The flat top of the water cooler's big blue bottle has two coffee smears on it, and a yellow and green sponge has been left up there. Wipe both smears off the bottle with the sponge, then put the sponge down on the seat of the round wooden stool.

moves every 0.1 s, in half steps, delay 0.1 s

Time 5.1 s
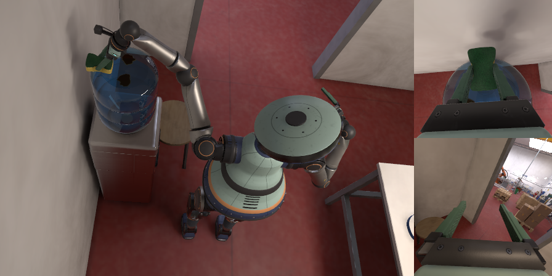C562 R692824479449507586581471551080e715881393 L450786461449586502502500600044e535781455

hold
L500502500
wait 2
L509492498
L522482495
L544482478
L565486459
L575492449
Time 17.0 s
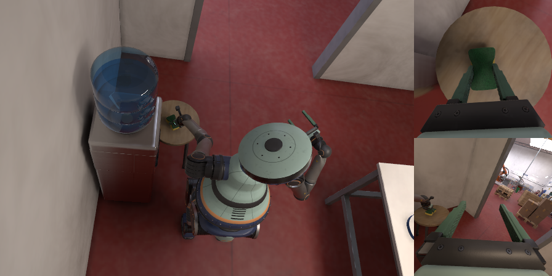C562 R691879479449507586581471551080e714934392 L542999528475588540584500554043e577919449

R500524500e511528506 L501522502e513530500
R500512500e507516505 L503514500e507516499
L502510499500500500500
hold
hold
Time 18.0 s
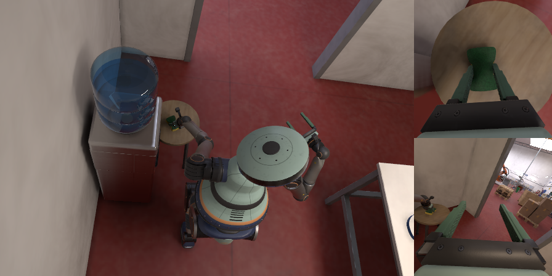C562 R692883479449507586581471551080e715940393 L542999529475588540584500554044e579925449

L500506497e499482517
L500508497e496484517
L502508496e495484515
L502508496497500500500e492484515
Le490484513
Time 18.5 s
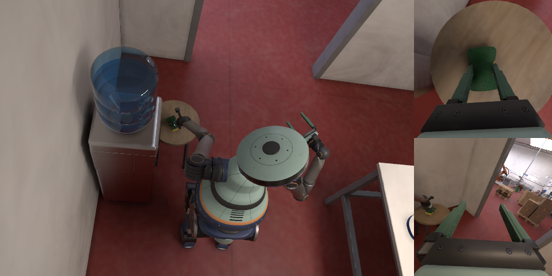C562 R692883479449507586581471551080e715940393 L542999529475588541584500554044e580920453

L502508496499500498536
L502506496e495490510
L502504496e497490508
L499500498
L500494500
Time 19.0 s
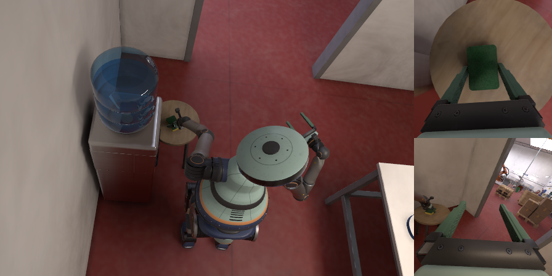C562 R691883479449508586581471551080e715940393 L542999529475588540584500554074e579917456

L502488499
L505478496
L505466493
L505452490e533444517
L507436486e526412527
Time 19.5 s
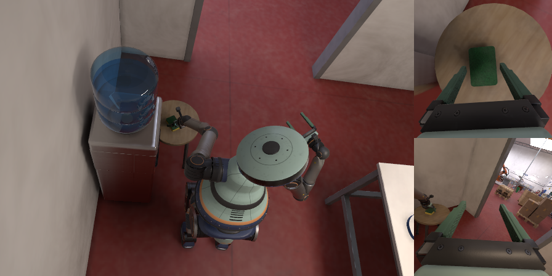C562 R691883479449508586581471551080e715940393 L543999528475588540584499554080e583911458

L511432485e515400529
L512442487497502500500e507416520
L508458488e506444510
L503476492e504468505
L503486495e498478504
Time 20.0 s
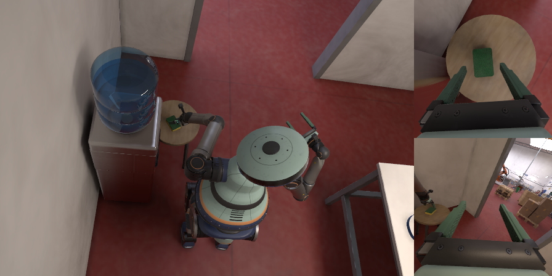C562 R691883479449507586581471551080e715940393 L544996525475588540585500553080e587890463

Le497490503
hold
hold
hold
hold
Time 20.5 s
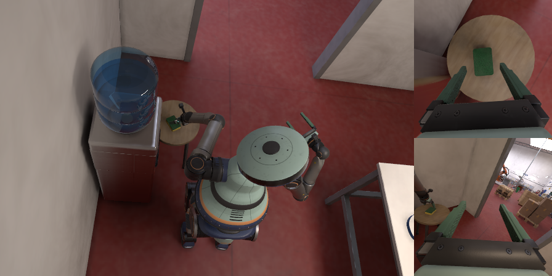C562 R691883479449507586581471551080e715940393 L545995524475588540585500553080e587887464

hold
hold
hold
hold
hold
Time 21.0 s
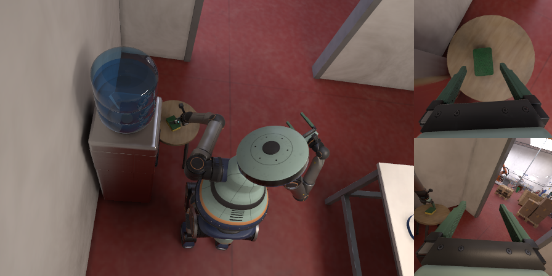C562 R691883479449508586581471551080e715940393 L545995524475588540585500553080e587888464

hold
hold
hold
hold
hold
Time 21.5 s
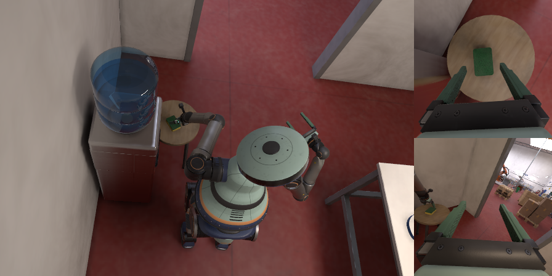C562 R691883479449508586581471551080e715940393 L545995524475588540585500553080e587888464

hold
hold
hold
hold
hold
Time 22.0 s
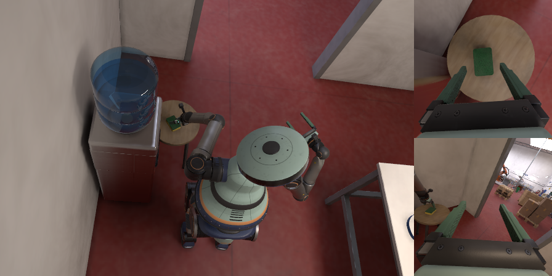C562 R691883479449508586581471551080e715940393 L545995524475588540585500553080e587888464

done
